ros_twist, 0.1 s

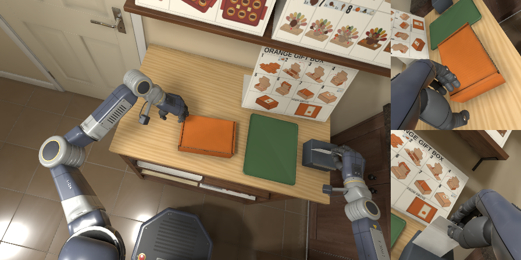R 563 -479 1089, 59 1 -81, 81 1 59, 0, tips 15 42 124, 21 53 125, 4 53 125, -12 51 121, -28 50 109. L 544 155 1069, -1 5 -100, -19 98 5, 43, tips 15 -18 124, 21 -76 125, 4 -76 125, -12 -76 122, -28 -79 109. Base. Camera 207 63 1876, 36 -1 -93, 23 -97 9

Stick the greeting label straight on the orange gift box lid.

right_twist: {linear: {x: -0.005, y: 0.225, z: 0.025}, angular: {x: 0.00, y: 0.01, z: 0.05}}
right_gripper: {position: 0.000}
right_thumb: {thumb_x: 0.000, thumb_y: 0.000, thumb_z: 0.000}
right_index: {index_x: 0.000, index_y: 0.000, index_z: 0.000}
right_middle: {middle_x: 0.000, middle_y: 0.000, middle_z: 0.000}
right_ring: {ring_x: 0.000, ring_y: 0.000, ring_z: 0.000}
right_little: {little_x: 0.000, little_y: 0.000, little_z: 0.000}
left_twist: {linear: {x: -0.003, y: 0.004, z: 0.001}, angular: {x: 0.00, y: 0.00, z: 0.00}}
left_gripper: {position: 0.043}
left_thumb: {thumb_x: 0.000, thumb_y: 0.000, thumb_z: 0.000}
left_index: {index_x: 0.000, index_y: 0.000, index_z: 0.000}
left_middle: {middle_x: 0.000, middle_y: 0.000, middle_z: 0.000}
left_ring: {ring_x: 0.000, ring_y: 0.000, ring_z: 0.000}
left_little: {little_x: 0.000, little_y: 0.000, little_z: 0.000}
cmd_vel: {linear: {x: 0.000, y: 0.000}, angular: {z: 0.00}}
